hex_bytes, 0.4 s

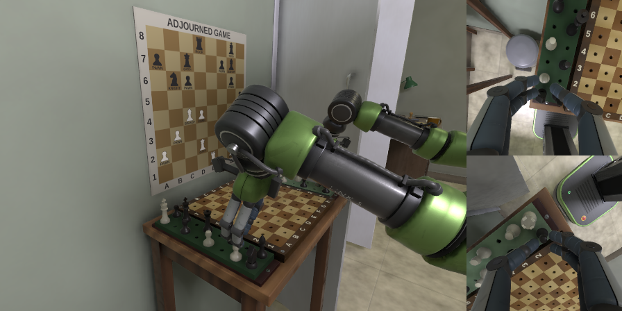R 282 293 721, 6 99 -10, 38 -12 -92, 16, tips 0 -17 146, 12 16 146, -12 16 146. L 13 267 411, -22 97 13, 53 0 85, 17, tips 0 18 146, 12 -16 147, -12 -16 147. Base. Camera 327, 0 28 96, 100 0 0

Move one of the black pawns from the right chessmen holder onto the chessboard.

7FE7E482A800800800F4080082E8048007E18008007E1800800800800800800800DE4800800800800800800800800800800800800
